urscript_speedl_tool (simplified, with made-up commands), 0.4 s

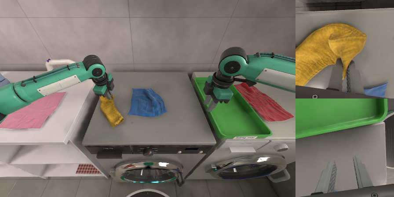R 265 392 347, 0 100 0, 0 0 -100, 30. L -208 454 470, 4 98 19, 21 -19 96, 8. Base. Head 0 45. Camera 511, 0 71 71, 100 0 0

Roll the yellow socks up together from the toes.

right: speedl(in_tool([-0.001, 0.001, -0.001, 0.00, 0.00, 0.00]), a=5)
right: rq_move(184)
left: speedl(in_tool([-0.036, -0.063, -0.046, -0.84, 0.24, -0.59]), a=5)
left: rq_move(242)
set_base([0.000, 0.000, 0.000])
set_head([0.00, 0.00])
